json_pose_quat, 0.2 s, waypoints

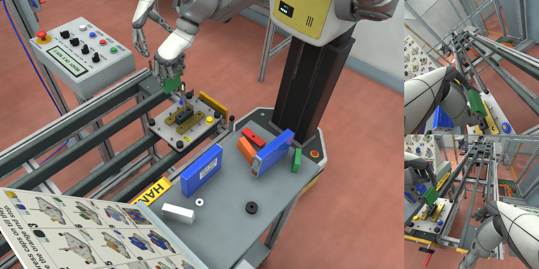R 564 -229 172, -25 46 -85, 96 -1 -29, 104, tips 9 -10 133, 25 112 135, 7 113 135, -11 113 131. L 651 -46 186, -1 1 -100, -99 -10 0, 37, tips 12 -13 134, 17 -83 135, 7 -49 68, -11 -46 60. Base. Camera 1049 573 815, -41 -48 -78, -77 64 0
{"right": {"position": [0.564, -0.229, 0.172], "rotation": [0.267, -0.709, -0.649, -0.065], "gripper": 0.104, "thumb": [0.009, -0.010, 0.133], "index": [0.025, 0.112, 0.135], "middle": [0.007, 0.113, 0.135], "ring": [-0.011, 0.113, 0.131]}, "left": {"position": [0.651, -0.046, 0.186], "rotation": [0.001, -0.743, 0.669, 0.004], "gripper": 0.037, "thumb": [0.012, -0.013, 0.134], "index": [0.017, -0.083, 0.135], "middle": [0.007, -0.049, 0.068], "ring": [-0.011, -0.046, 0.060]}, "base": [0.000, 0.000, 0.000]}

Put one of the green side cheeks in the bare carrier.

{"right": {"position": [0.564, -0.229, 0.173], "rotation": [0.264, -0.710, -0.649, -0.067]}, "left": {"position": [0.650, -0.049, 0.115], "rotation": [0.000, -0.740, 0.672, 0.000], "gripper": 0.021, "thumb": [0.014, -0.036, 0.131], "index": [0.019, -0.060, 0.131], "middle": [0.007, -0.048, 0.068]}, "base": [0.000, -0.001, 0.000]}
